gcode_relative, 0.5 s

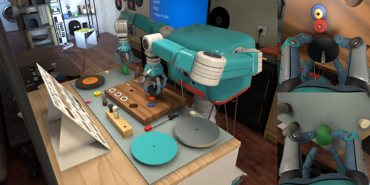R 331 -340 83, 1 0 -100, -9 -100 0, 44, tips 0 -29 123, 29 0 123, 0 29 123, -29 0 123. L 381 43 91, 0 -1 -100, 98 -19 0, 62, tips 0 37 123, 38 0 123, 0 -38 123, -37 0 123. Base. Camera 883 797 584, -42 -76 -49, -86 52 -6

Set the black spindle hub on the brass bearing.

T1 G91 G1 X0.0 Y0.0 Z0.0 A0.0 B0.0 C0.0 S44.6
T2 G91 G1 X0.1 Y-0.2 Z-11.1 A0.0 B0.0 C0.0 S46.6
T2 M100 (index) -0.2 -1.0 -0.1
T2 M100 (middle) 1.0 0.1 -0.1
T2 M100 (ring) -0.2 -1.0 0.6
